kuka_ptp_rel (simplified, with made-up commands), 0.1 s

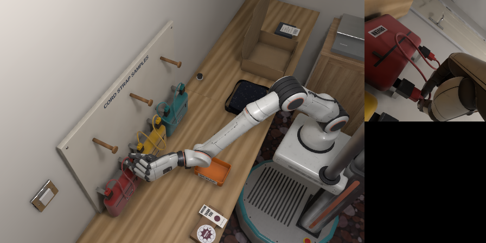R joints -53 43 94 26 -55 -83, 652 625 246, 99 12 -1, -12 99 1, 0, tips 19 59 175, 25 83 178, 9 64 89, -14 61 79, -31 59 72. Torso joints 541. Camera 113 1022 1368, 34 -48 -81, -82 -57 0

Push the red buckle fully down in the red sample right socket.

GRIP(0.3)
SET_thumb({thumb_x -0.1, thumb_y -2.8, thumb_z 1.4})
SET_index({index_x -0.4, index_y 2.3, index_z 1.1})
